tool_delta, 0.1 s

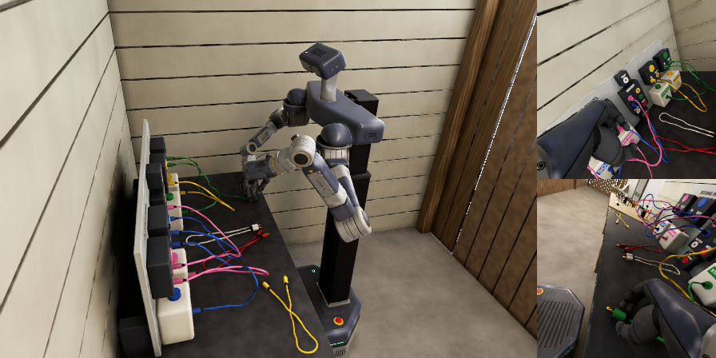R -48 997 1512, 17 98 -8, -17 -5 -98, 22, tips 15 28 124, 24 66 126, 6 66 125, -10 40 66, -21 39 60. L -37 627 1011, -17 96 21, 96 22 -20, 12, tips 15 -28 124, 16 -66 125, 6 -44 75, -10 -40 66, -21 -39 59. Base. Camera 1014, 1 51 86, 100 -2 0

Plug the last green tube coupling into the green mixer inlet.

R500500503500500500501t500499500i500501500m500500500r500500500l500500500 L500500500500500500499t500500500i500500500m500500500r500500499l501500499 B500500500
